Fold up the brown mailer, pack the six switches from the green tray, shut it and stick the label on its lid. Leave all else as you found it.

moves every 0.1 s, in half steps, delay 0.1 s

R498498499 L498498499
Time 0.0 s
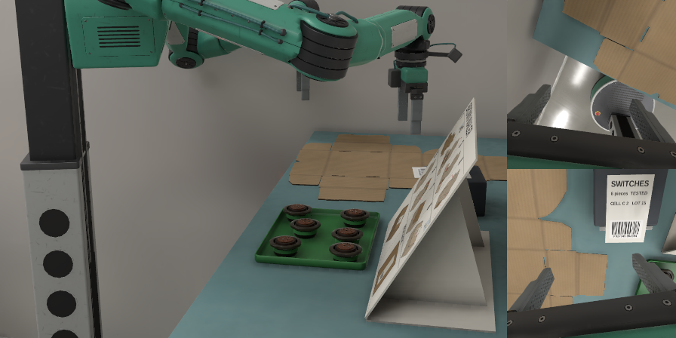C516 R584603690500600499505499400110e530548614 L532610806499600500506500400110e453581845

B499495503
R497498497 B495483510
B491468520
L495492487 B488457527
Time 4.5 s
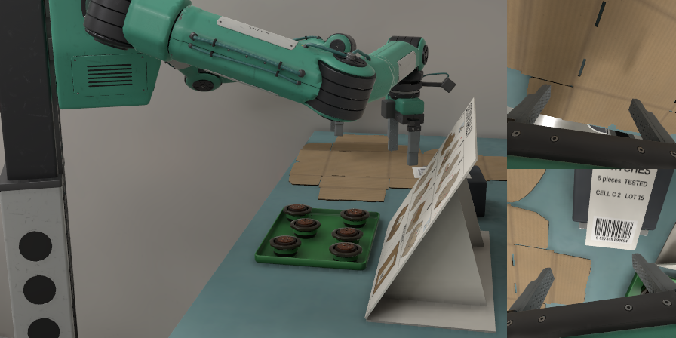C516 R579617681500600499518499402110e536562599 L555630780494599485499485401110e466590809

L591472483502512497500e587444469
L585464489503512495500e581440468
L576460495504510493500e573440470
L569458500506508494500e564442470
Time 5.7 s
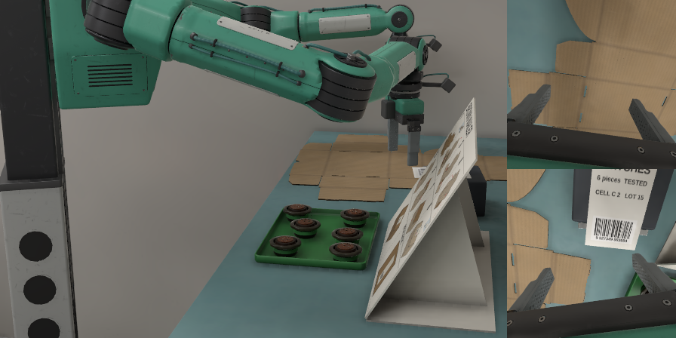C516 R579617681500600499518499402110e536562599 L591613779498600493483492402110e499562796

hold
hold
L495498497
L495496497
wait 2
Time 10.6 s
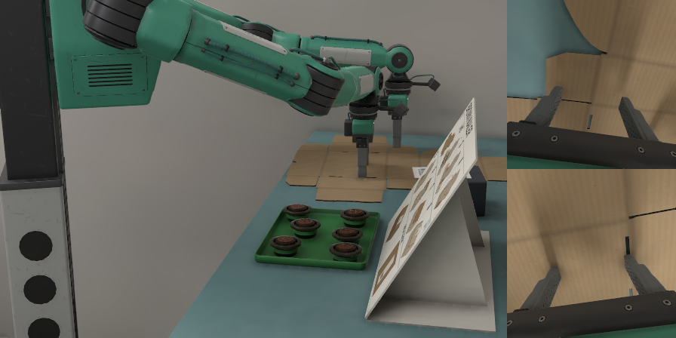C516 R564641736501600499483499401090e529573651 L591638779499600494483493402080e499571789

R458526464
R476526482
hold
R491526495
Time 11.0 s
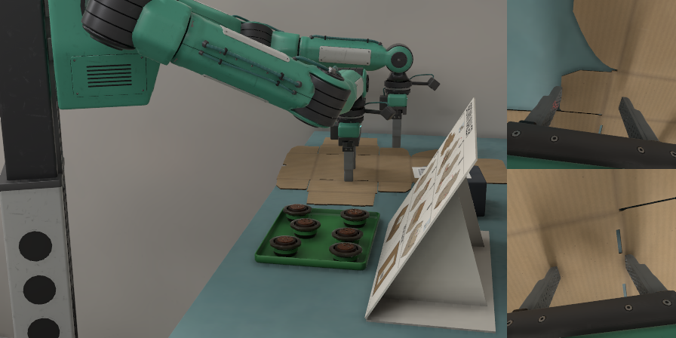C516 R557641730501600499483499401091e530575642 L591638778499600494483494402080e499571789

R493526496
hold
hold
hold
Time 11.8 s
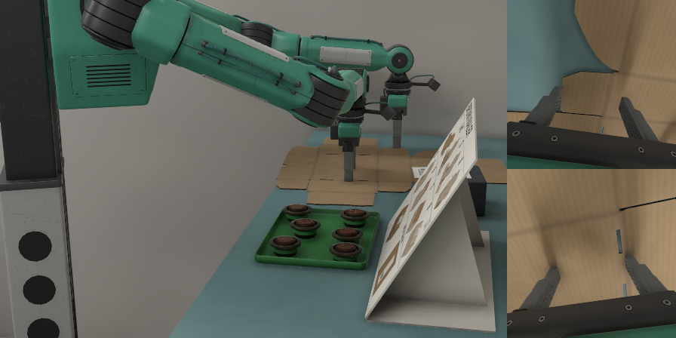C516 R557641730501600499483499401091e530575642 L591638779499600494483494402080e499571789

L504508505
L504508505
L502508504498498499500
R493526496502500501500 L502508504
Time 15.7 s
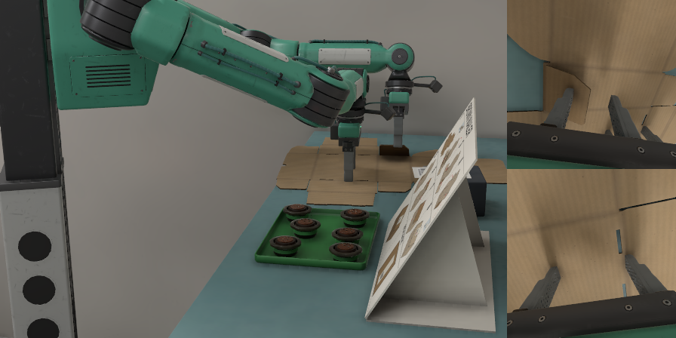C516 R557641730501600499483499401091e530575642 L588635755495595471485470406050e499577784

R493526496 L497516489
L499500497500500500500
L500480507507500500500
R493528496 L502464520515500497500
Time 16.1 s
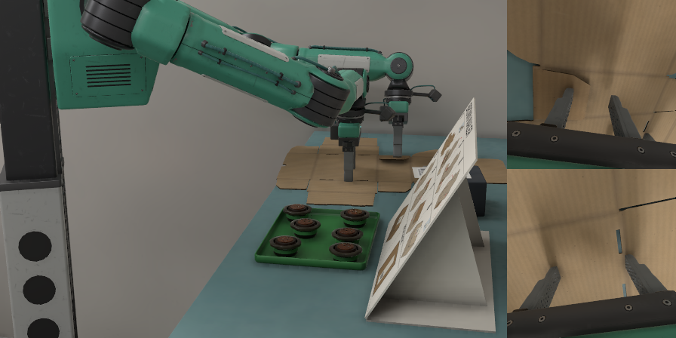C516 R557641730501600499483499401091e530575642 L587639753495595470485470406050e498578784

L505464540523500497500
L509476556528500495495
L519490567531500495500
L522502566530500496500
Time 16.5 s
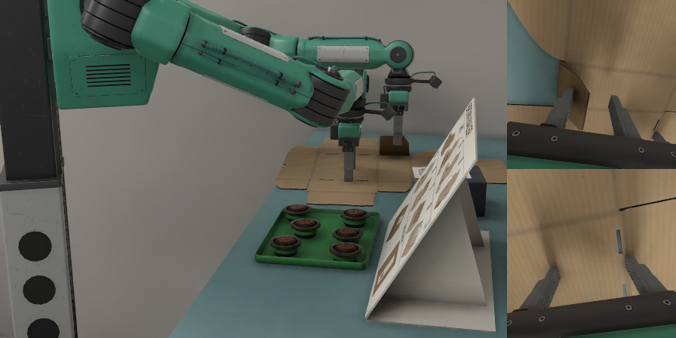C516 R557641730501600499483499401091e530575642 L589632761498599486484486402045e499574787

L516504541518500497500
hold
hold
L498500499500500500460
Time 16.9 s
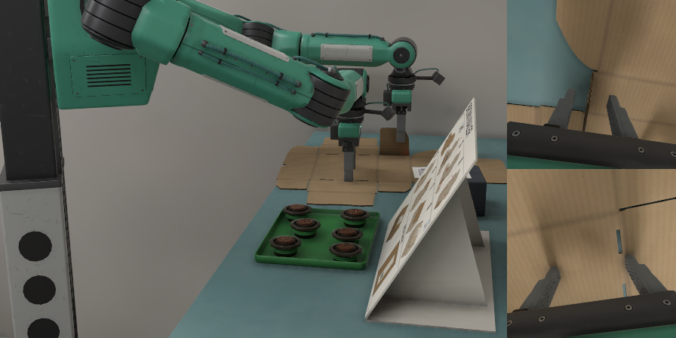C516 R557641730501600499483499401091e530575642 L592633771500600500484500401045e500571787

L500500500500500500460
L500500500500500500460
L499500497
hold
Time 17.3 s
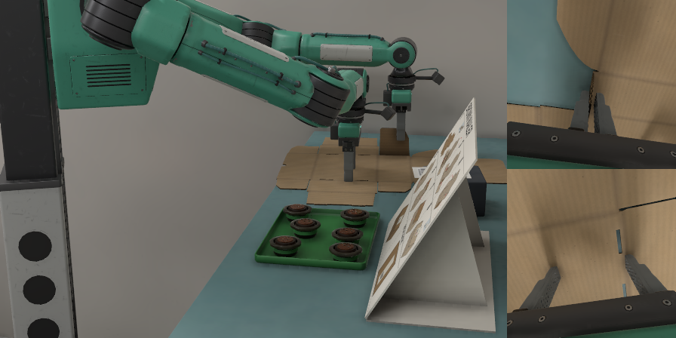C516 R557641730501600499483499401091e530575642 L592633771501600500484500401009e500571787

hold
hold
hold
L494496499
L487490499
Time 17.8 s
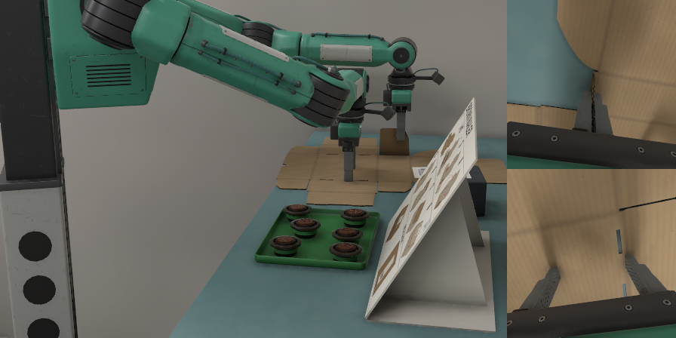C516 R557641730501600499483499401091e530575642 L592633771501600500484501401002e500571787

L473480503498502499500
L460472505497502498500
R496526495 L450472503497502498500
L444476505498502499500e461502547
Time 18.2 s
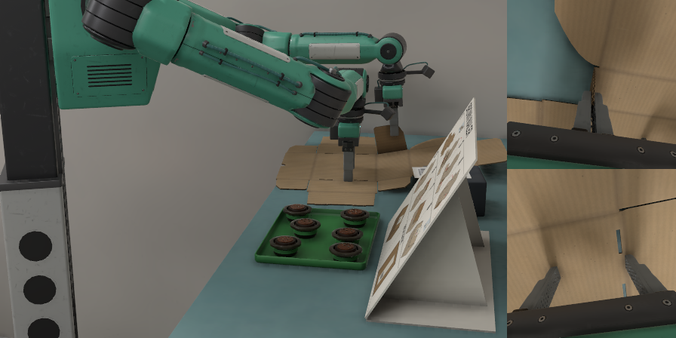C516 R557641730500600500485500401091e530575642 L587629772507600500486501401003e494573795

L440484505498504499500
L437494505498506499500
L435504504498506499500
L441512503498506499500
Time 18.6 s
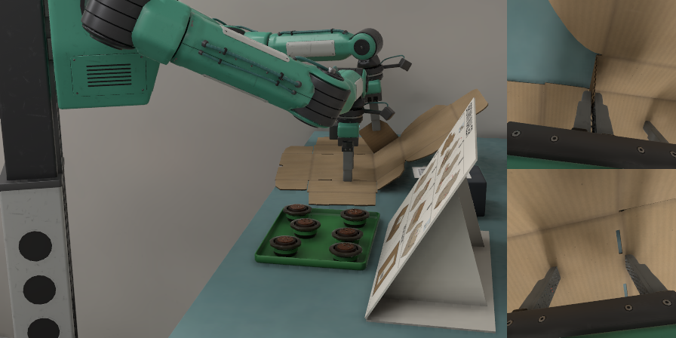C516 R556641730500600500485500401091e530575642 L576627774514599499486501401003e483576806

L449520501498506499500
L453528501
L461532500500504504500
L470534499
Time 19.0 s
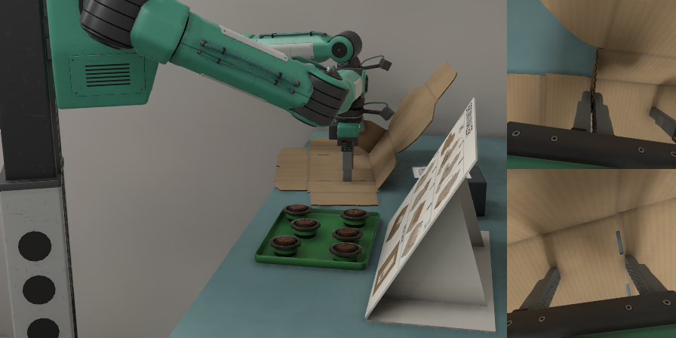C516 R556641730500600499485499401091e530575642 L568628775519598497486500401004e472578813

R501528494 L480530498
hold
hold
L496522495503506506517
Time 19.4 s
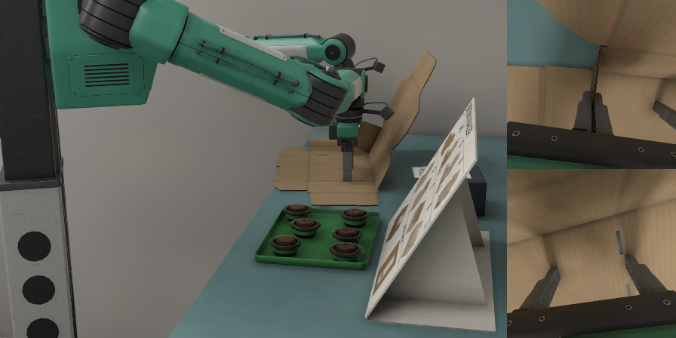C516 R556641730500600499485499401091e530575642 L564629776520598496486499401003e469579815

hold
hold
R501528494
R501526494 L495496501502500501516
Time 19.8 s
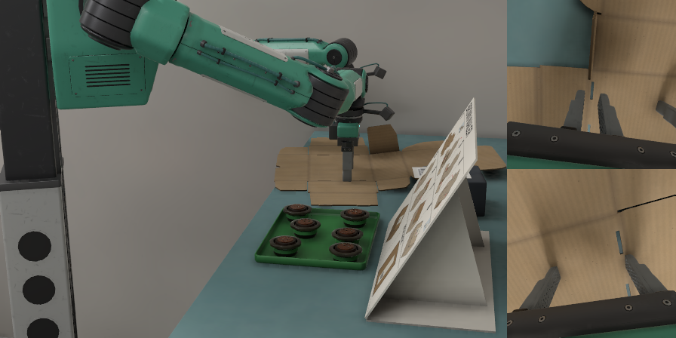C516 R556641730500600499485499401091e530575642 L564632775518598497484499401020e469580814

L466486506502500504500
L436474514500504507514
L427478515503520506500
L432490514506538506511
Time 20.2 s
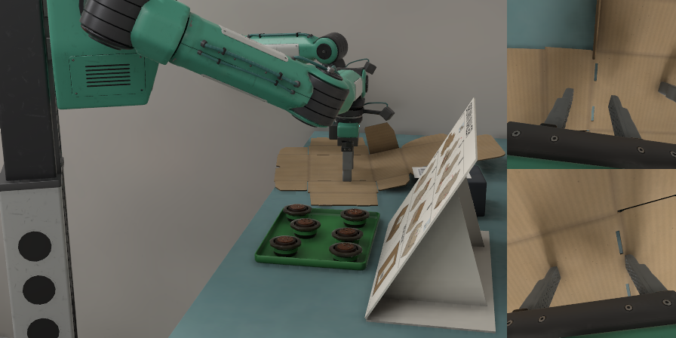C516 R556641730500600499485499401091e530575642 L555629778515599497481500402050e465578818

L440500512506548506500
L447504511507552504511
R501528494 L448506510507554504500
L449506508505554503510
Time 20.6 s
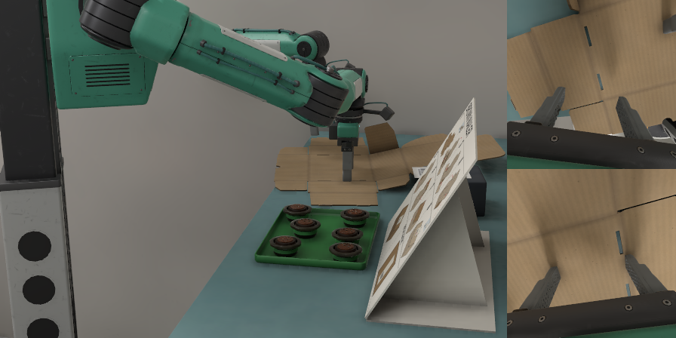C516 R556641730500600499485499401091e530575642 L541628780511599498446504416072e455574825

L450506506505554503500e468476523
L447506504507554504509e471474523
L444508498507554504500
L440512488504554505508
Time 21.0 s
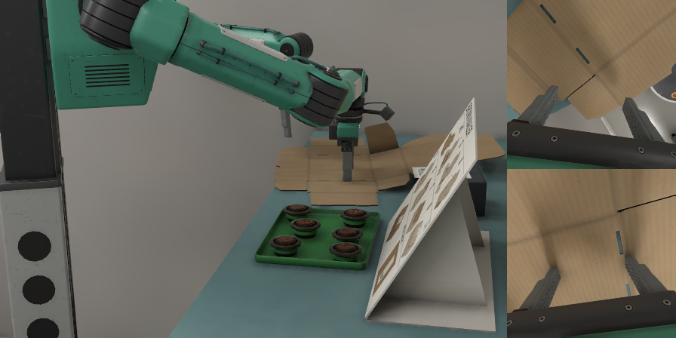C516 R556641730500600499485499401091e530575642 L531630782508600498420505441091e448569831

L434518478504552505500
L430520469504550505506
L427522463503548506500
L427522458501546505505
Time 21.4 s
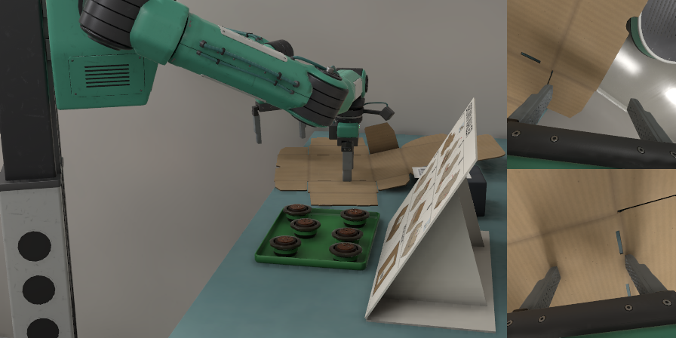C516 R556641730500600499485499401091e530575642 L514634776504600499402504483105e441566834

L428524456501546505500
L435522460501542505500
L461512475502524504500
L488504493502508501500
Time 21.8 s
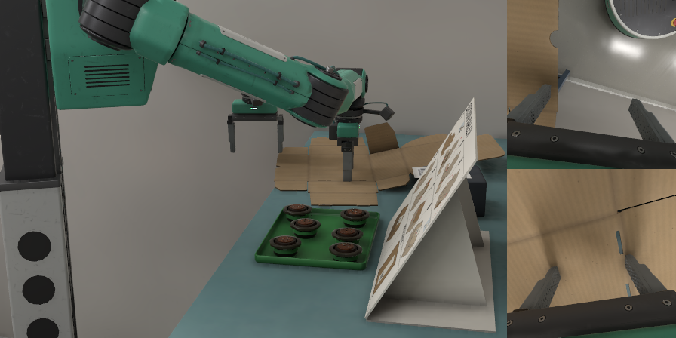C516 R556641730500600499485499401091e530575642 L499638768500600500401500515110e437567834

hold
L501500498
hold
R501532494
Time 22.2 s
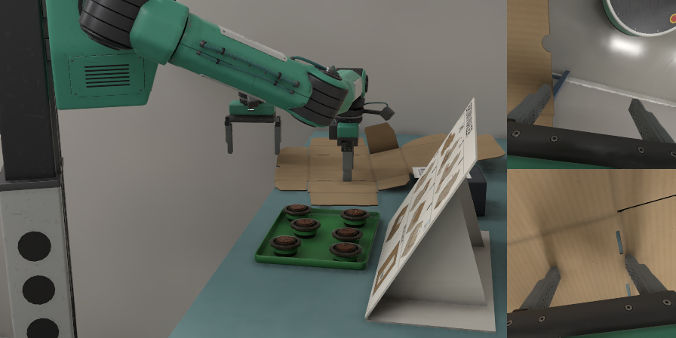C516 R556641730500600499485499401091e530575642 L499639768500600500401500516110e437567834

R501536494
R501540494
hold
hold
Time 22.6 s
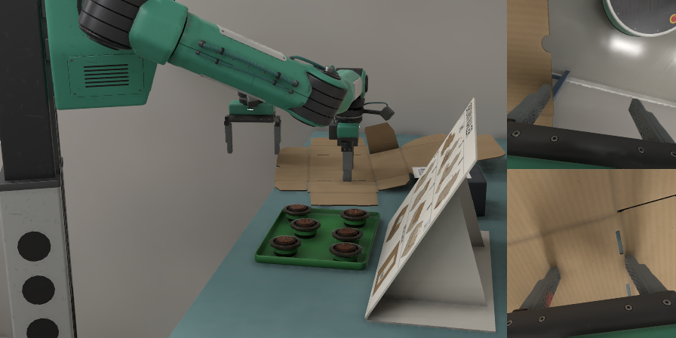C516 R556641730500600499485499401091e530575642 L499638767500600500401500516110e437567834

R501542494
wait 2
L483502481499490502500
L467506465498482499500
L475528472499488490500
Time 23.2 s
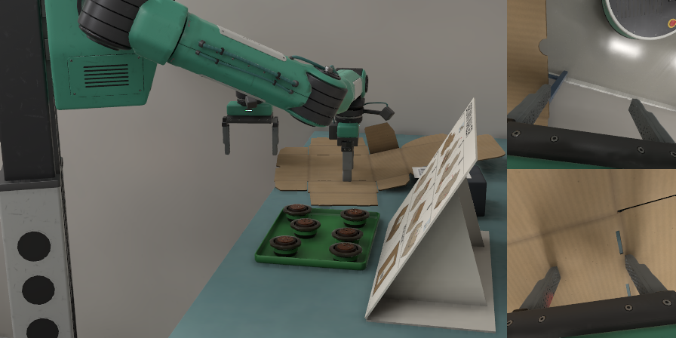C516 R556641730500600499485499401091e530575643 L497639766500600500401500513110e437568834

L493550489499496478500
L503558499497500473500
L509552501497500473500
L514538499499500478500
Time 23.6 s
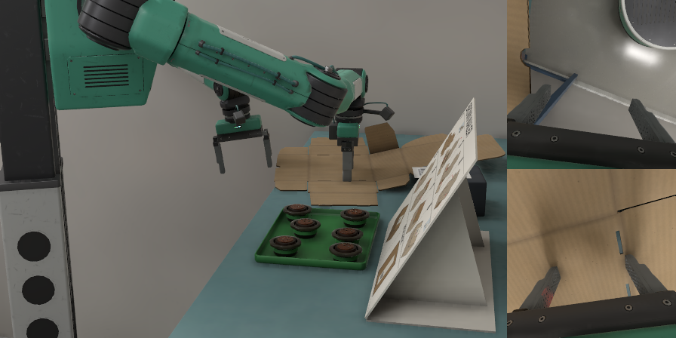C516 R556641730500600499485499401091e530575643 L494648762513599499401513507110e431571833

L520524498499500486500
L520506498500500493500
L515492497
L510478499
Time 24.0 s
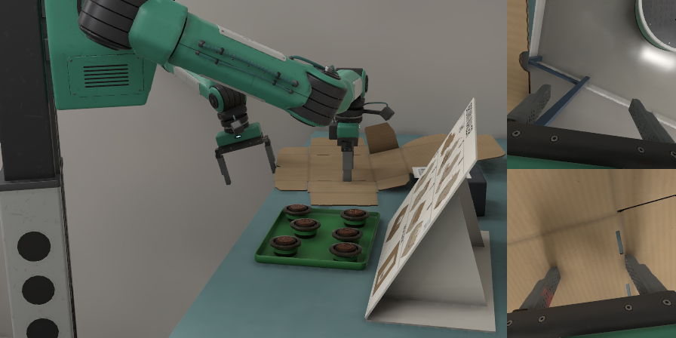C516 R556641730500600499485499401091e530575643 L497653762525597498403525507110e429573833

L507468500
L512460500
L517454498
L529448498
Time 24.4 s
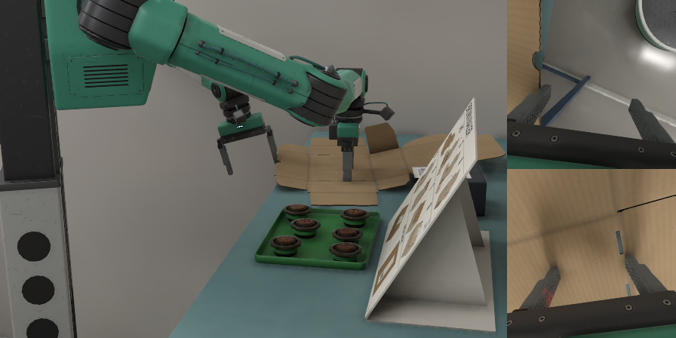C516 R556641730500600499485499401091e530575643 L499646762525597498403525507109e430571834

L540446498501500503500
L551450495501500505500
L561456494500500507500e557500489
L571466493502502517500
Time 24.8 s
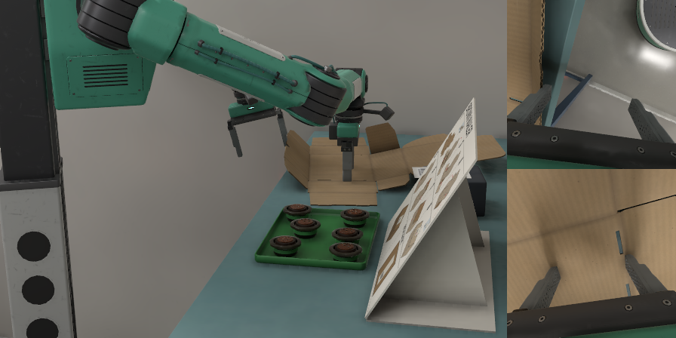C516 R556641730500600499484499401091e530575643 L506634762522598498403522507109e435569834

L576476493503502527500
L573490493502500529500
L564504493501500526500
L540508495502500517500
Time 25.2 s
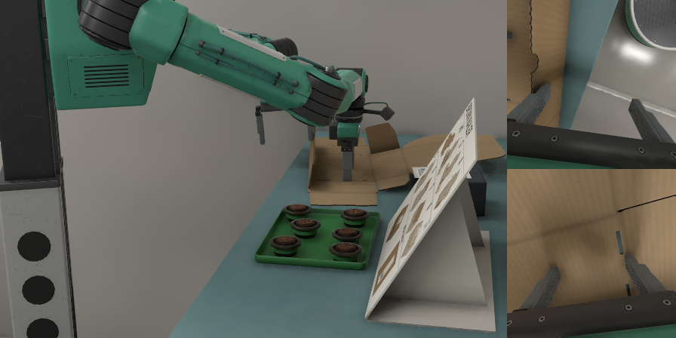C516 R556641730500600499484499401091e530575643 L521630760505600499400505507109e452571828

hold
hold
hold
hold
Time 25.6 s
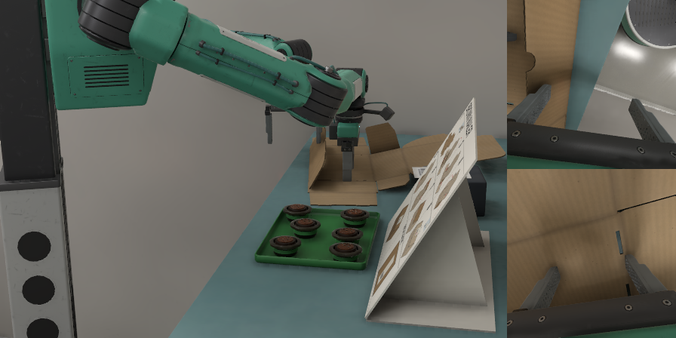C516 R556641730500600499484499401091e530575643 L524630760500600500400500507110e458573825

L516512505499502502500
L524518514498502499472
L520512537495500493500
L509500561491498483460
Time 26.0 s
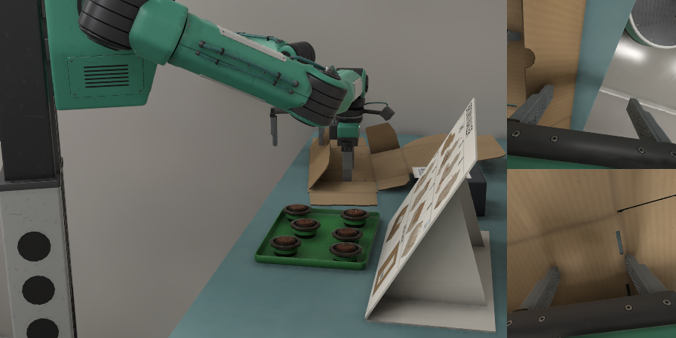C516 R556641730500600499484499401091e530575643 L527632762502600498400502509093e459573825

L501496570488498477471
L498498568487498474466
L499504562485496470500
L498510556483494469478
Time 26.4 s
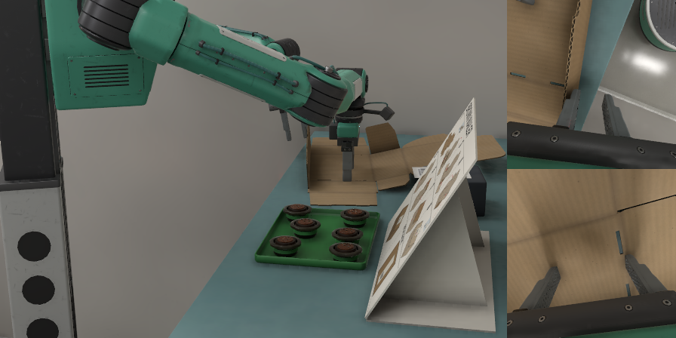C516 R556641730500600499484499401091e530575643 L527632775516598490402517507032e443567833

L496514551484494468500
L498516547485496466491
L500522539488494468500
L510522531490494469500
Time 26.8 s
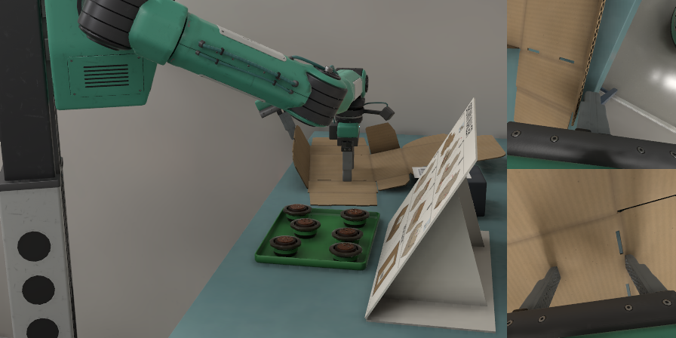C516 R556641730500600499484499401091e530575643 L526635788543588479410544499000e425559838

L533508514487496479500
L557490498483498493500
L564478472486502504500
L557476450489504512500
